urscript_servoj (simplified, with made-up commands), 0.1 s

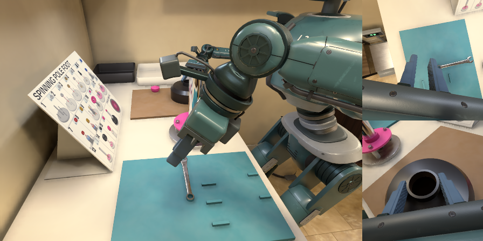R joints 132 132 -130 111 -61 68 -71, 321 -412 90, 56 66 -49, 76 -65 0, 56. L joints 123 72 -109 115 -85 68 17, 476 289 235, 45 -21 -87, -44 -90 -1, 21. Torso joints 364. Base. Camera 517 580 477, -14 -85 -52, -99 16 0
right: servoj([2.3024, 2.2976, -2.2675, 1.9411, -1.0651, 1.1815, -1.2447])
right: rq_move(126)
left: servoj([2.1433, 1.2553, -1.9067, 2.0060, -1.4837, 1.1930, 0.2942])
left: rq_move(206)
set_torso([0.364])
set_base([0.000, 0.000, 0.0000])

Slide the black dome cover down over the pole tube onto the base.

right: servoj([2.2747, 2.2775, -2.1916, 1.9724, -1.0417, 1.1992, -1.1896])
right: rq_move(148)
left: servoj([2.1437, 1.2571, -1.9065, 2.0065, -1.4832, 1.1934, 0.2929])
